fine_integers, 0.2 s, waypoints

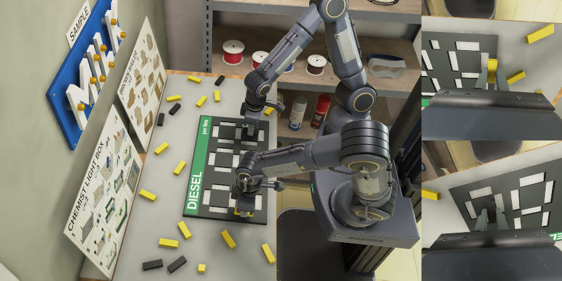R 404 -121 952, 1 0 -100, 15 99 0, 19. L 410 212 952, 1 0 -100, 4 100 0, 19. Base. Camera 452 813 2008, 7 -63 -77, -99 -11 1
40414,-12097,95182,2391,31273,30,1887,40974,21170,95236,641,31355,10,1884,0,0,0

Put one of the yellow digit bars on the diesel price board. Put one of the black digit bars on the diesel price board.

40619,-10013,93704,360,31401,60,997,40486,19319,93706,504,31402,-64,963,-9,-36,-3
